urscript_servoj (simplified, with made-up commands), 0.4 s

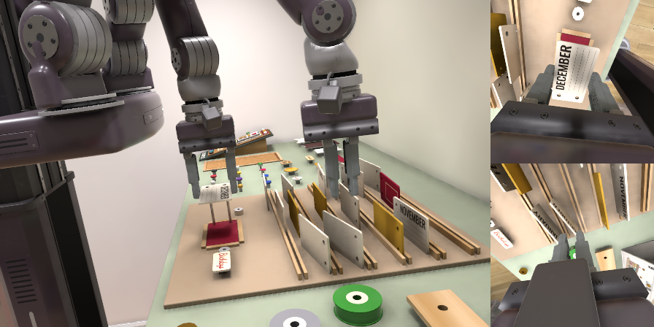R joints 21 16 57 69 0 36 -99, 436 -331 119, 1 0 -100, 98 -20 1, 14. L joints -63 52 -3 106 0 26 151, 253 -183 99, 0 0 -100, -100 3 0, 55. Torso joints 751. Base. Camera 275 -832 292, 5 97 -23, 99 -9 -12
right: servoj([0.3606, 0.2842, 1.0011, 1.2094, 0.0077, 0.6326, -1.7335])
right: rq_move(216)
left: servoj([-1.0929, 0.9043, -0.0569, 1.8439, 0.0017, 0.4451, 2.6335])
left: rq_move(105)
set_torso([0.751])
set_base([0.000, 0.000, 0.0000])

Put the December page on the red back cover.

left: servoj([-1.0851, 0.9188, -0.0519, 1.8348, 0.0093, 0.4437, 2.6213])
left: rq_move(116)
set_base([0.000, 0.000, 0.0001])
